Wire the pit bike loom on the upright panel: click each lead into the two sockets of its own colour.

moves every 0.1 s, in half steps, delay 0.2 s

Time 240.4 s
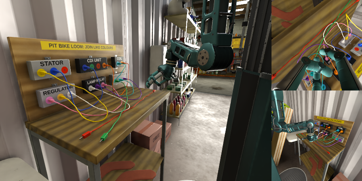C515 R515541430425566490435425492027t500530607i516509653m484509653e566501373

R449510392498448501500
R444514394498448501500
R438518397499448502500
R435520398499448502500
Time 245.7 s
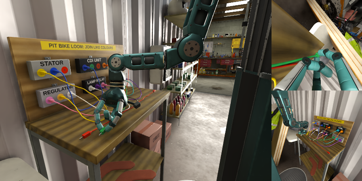C515 R472556356480563425484422439020t500530606i511506652m488507653e545494384

R502476543500528500500
R504470555500536500500
R502464564500544500500
R500460571500548500500
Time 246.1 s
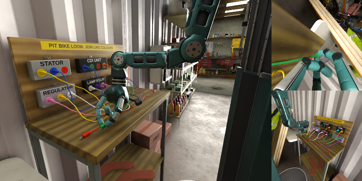C515 R472552362469563428475422442020t500529606i511506652m488507653e551495385

R498460571500550500500
R498460571500550500500
R498460570500550500500
R498460570500550500500
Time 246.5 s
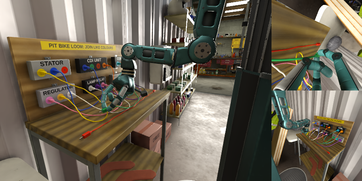C515 R472544377447563443457422454020t500530606i511506652m488507653e559496384

R495460568500550500500
R493460567500552500500
R491460567500552500500
R491460567500550500500
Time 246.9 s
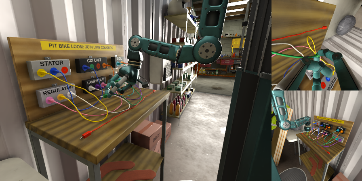C515 R471535393430563466444422472020t500530606i511506652m488507653e562496383

R489460568500550500500
R485460569500550500500
R481462568500550500500
R479460569500550500500
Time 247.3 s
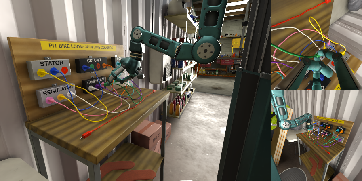C515 R469527408423563493437422495020t500530606i511506652m488507653e559496385

R472460575500550500500
R465460579501550502500
R455464580501544502500
R447468574501536502500
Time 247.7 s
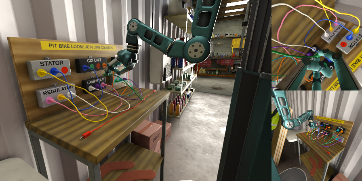C515 R464519424425563521440422517020t500530606i511506652m488507653e550494389

R445480560500524500500
R448490544499514498500
R458496529499506498500
R470498517
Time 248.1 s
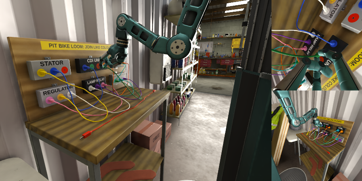C515 R454513439432562538446422530020t500529606i511506652m488507653e537490396

R484500509
hold
hold
hold
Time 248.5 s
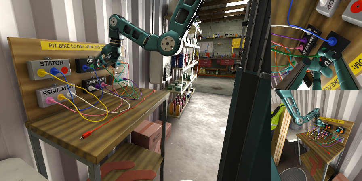C515 R449513442433563539446422532020t500530606i511506652m488507653e532488398

hold
R494502500499500496500
R487504500498502494500
R486502502
R488500503
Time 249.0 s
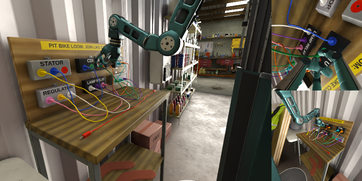C515 R448513442433564539445423532020t500530606i511506652m488507653e531488399

R491500505
R489500505
R488500508
R484500509
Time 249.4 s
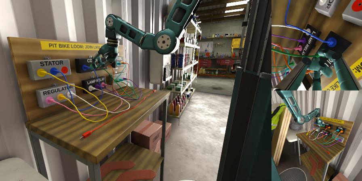C515 R446514443434565539444424533020t500530606i511506652m488507653e529487400

R478502511
R473504514498500501500
R473504514
R469502515
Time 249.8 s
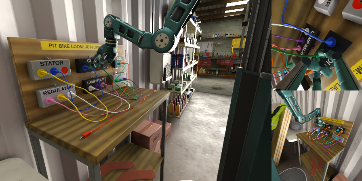C515 R443514444435565539444424533020t500530606i511506652m489506652e526485401

R471504515t500500501
Rt500500499
R484504509
R494500502
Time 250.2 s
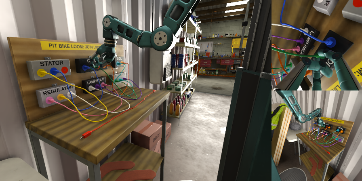C515 R442514445435565538444424533020t500530606i511506651m489506652e525484402

R494502502
Rt500500501
hold
hold
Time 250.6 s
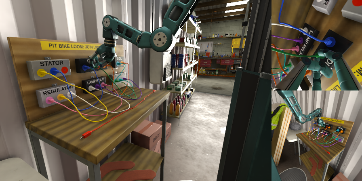C515 R442514445435565538444424533020t500530605i511506651m489507652e526485401

Rt500500501i508505500m495503500
Ri509505499m492505500
Ri509505499m491505499
Rt500500499i506504500m492505500
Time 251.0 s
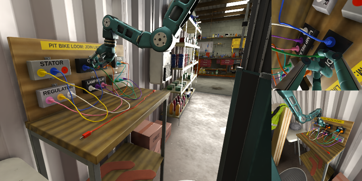C515 R442514445435565538444424533023t500530606i513507651m487507652e525485402

Rt500500498i500500501m500500501
Ri497498502m503498501
Rm505497501
Rt500500501i497498501
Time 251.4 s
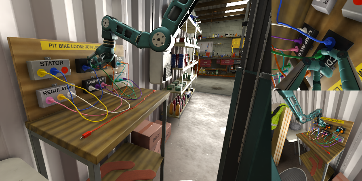C515 R441514446434565538444424533033t500530605i520511651m480511652e525484402

hold
Rt500500502
hold
hold
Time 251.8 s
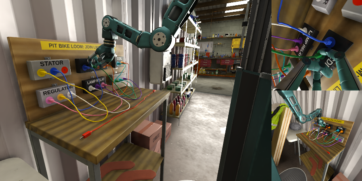C515 R441514446434565538444424533028t500530606i516509653m484509653e525484402

R516486491
R532476482502500501500
R554478465504496507500
R570490448505490511500
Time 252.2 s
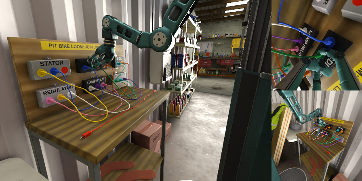C515 R443512444434565538444424533027t500530607i516509653m484509653e527486400

R574512424504478507500
R565530408502468499500
R552544399498458494500
R539548399498452492500
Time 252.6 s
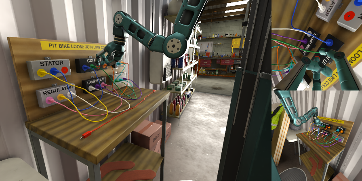C515 R456512431428561533445420525027t500530607i516509653m484509653e544493391

R529550402498448494500
R522550406499448496500
R518550407498448499500
R515550408498446501500
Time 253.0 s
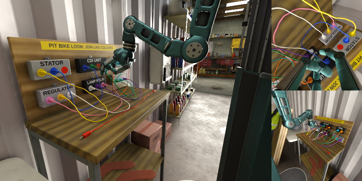C515 R464522410423564506436423505027t500530607i516509653m484509653e556495386

R510552407499446502500
R505554411501448502500
R499558413500448500500
R492560417500448500500
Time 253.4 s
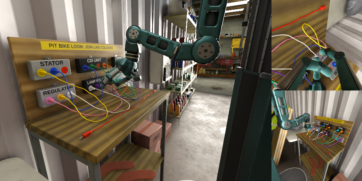C515 R466533389426564477439423481027t500530607i516509653m484509653e561496384

R488560424498450501500
R485558436498454501500
R485552448500462500500
R486544458500470500500
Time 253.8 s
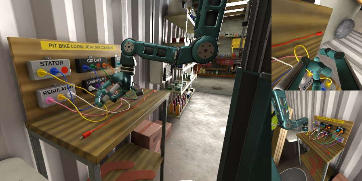C515 R464545372439563452451422461027t500530607i516509653m484509653e555495384

R489532470500478500500
R492522479500486500500
R497510490500492500500
hold
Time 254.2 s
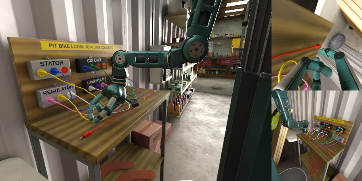C515 R462554364450563440460422452027t500530607i516509653m484509653e548494384

hold
hold
R494508493
R488514487
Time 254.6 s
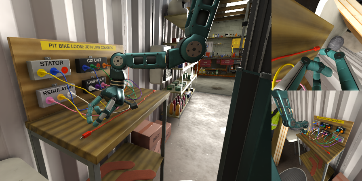C515 R462555363452563439461422451027t500530607i516509653m484509653e548494384

R485520484500502500500
R487522485
R490522488
R494518493
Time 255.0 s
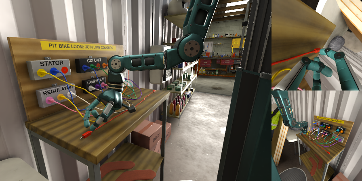C515 R459558360451563439460422451027t500530607i516509653m484509653e544494384

R498514499
R500510500
hold
hold
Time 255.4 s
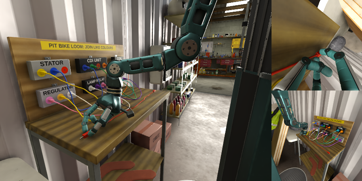C515 R458562359451563439461422451027t500530607i516509653m484509653e543493384

hold
Ri484491492m517490492
hold
Ri484491492m518490490
Ri483490489m518489488
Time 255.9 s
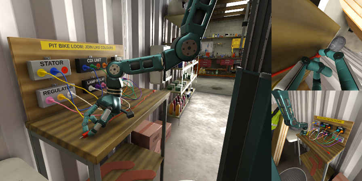C515 R458561359451563439461422451021t500530607i512507651m488507652e543493384

hold
hold
Ri483490489
Rt500500499
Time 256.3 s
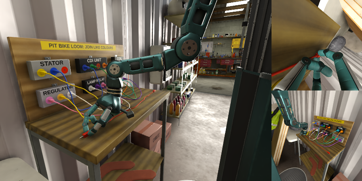C515 R458561359451563439461422451021t500530607i511507651m488507651e543493384

Rt500500498
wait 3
R501482502
R501458504501504498500
R500432513500516500500
R502418522500526500500
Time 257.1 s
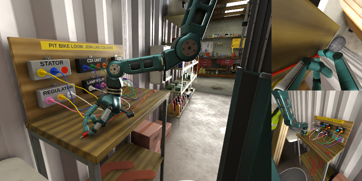C515 R458559359451563440460422451021t500530605i511507651m489507651e544493383

R500412535500538500500
R497414545500548500500
R495426547500552500500
R491436547500552500500
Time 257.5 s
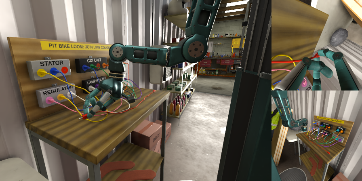C515 R458542365439564452450423461020t500530605i511507651m489507651e551495383

R488446545500550500500
R486450544500550500500
R482452545501552502500
R478456546501552502500
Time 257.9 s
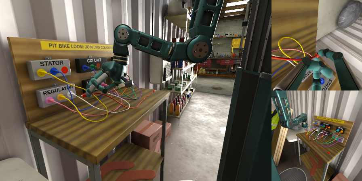C515 R456529376426564478439423481021t500530605i511507651m489507651e552495383

R474458547500552500500
R469460549500552500500
R459464552500552500500
R451468552500550500500
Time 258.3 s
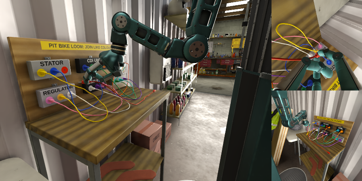C515 R452520386423563506437423505020t500530605i511507651m489507651e545494383

R436474552500546500500
R425482551500540500500
R426492545500526500500
R437498533500514500500
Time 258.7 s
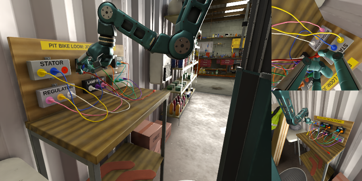C515 R441514398430563532442423526021t500530605i511507651m489507651e529489384

R455500524
R469500515
R486500508
hold
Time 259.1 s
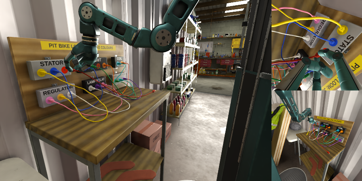C515 R429514406433563539445423532021t500530605i511507651m489507651e520484385

R500500500
hold
hold
R498502501500506500500
R494502502499510502500
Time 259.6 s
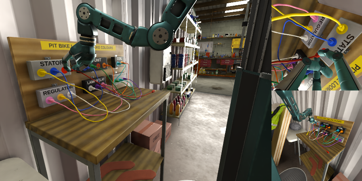C515 R427514406433563539445423531020t500530605i511507651m489507651e519483386

R492500502499512502500
R492500502501510502500
R492500502501508502500
R490500503
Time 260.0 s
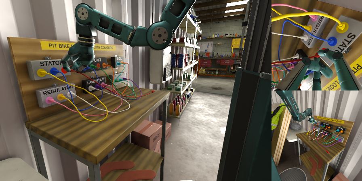C515 R427514407435563543448422535021t500530605i511507651m489507651e518483385

R491500505
R490500507
R488500508
R484500509
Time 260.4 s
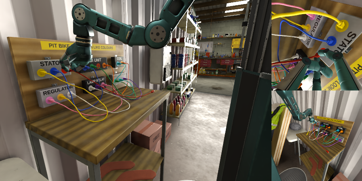C515 R425514408436562545450422536020t500530605i511507651m489507651e516482385

R479500513
R475504514
R473504516500500500500
R470504517t500500501
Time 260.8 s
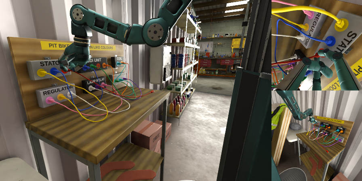C515 R422514409436563544449422536020t500530605i511506651m489506651e514480386

R474506518t500500502
R479506514
R486504510
R493502506
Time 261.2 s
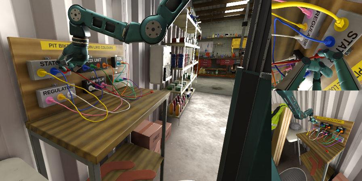C515 R421514410436563544449422536020t500530606i511506650m489507650e512479387

R493502506t500500499
R493502506
R493502504
hold
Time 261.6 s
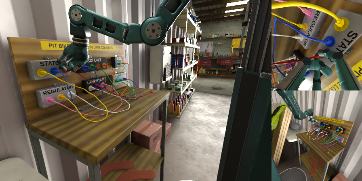C515 R421514410436563544449422536020t500530606i511506650m489507650e513479386

Ri500500498m501499498
Ri509505499m491505499
Rt500500501
Ri509505498m491505498
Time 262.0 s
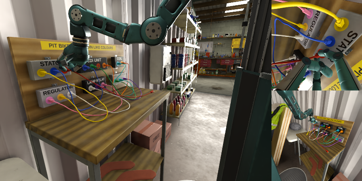C515 R421514410436562544449422536023t500530606i513507649m487508650e513479386

Ri508504501m492504501
Ri503502503m497502503
Rt500500499i500500504m500500504
Rt500499498
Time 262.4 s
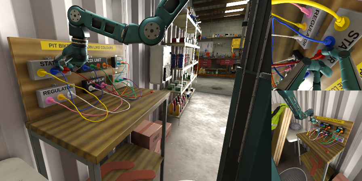C515 R420514410436562545449422536038t500530607i523513650m477513650e513479386

Rm503499501
hold
hold
Rt500501501i499500500
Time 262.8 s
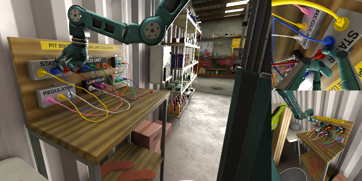C515 R420514410436562545449422536035t500529605i521512652m479512653e513479386

Rt500501502
R502498499
R513490494
R529480485
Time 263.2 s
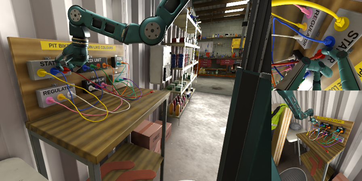C515 R421514410436562545449422536034t500530606i520512652m480512653e513479386

R556476477
R581484478500504500500
R601502497501510502500
R608518520501514504500
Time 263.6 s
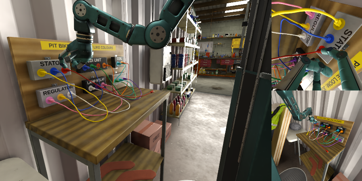C515 R431510406436563545449422537034t500530607i520512652m480512653e521484384

R608530541501518502500
R605536552500520500500
R601538560499522498500
R597538561501524496500
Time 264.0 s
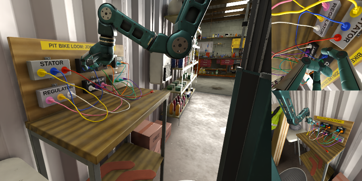C515 R454515412441562552455421542034t500530607i520512652m480512653e540492385

R592536565501526496500
R591538567499526498500
R588540572500528500500
R586542573500528500500
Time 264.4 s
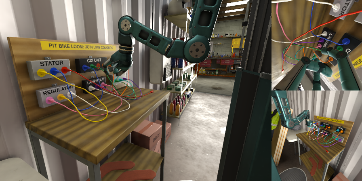C515 R474523426452563561462422550034t500530607i520512652m480512653e555495385

R583546576502528499500
R581548576502528499500
R577552577500528500500
R573554577500528500500
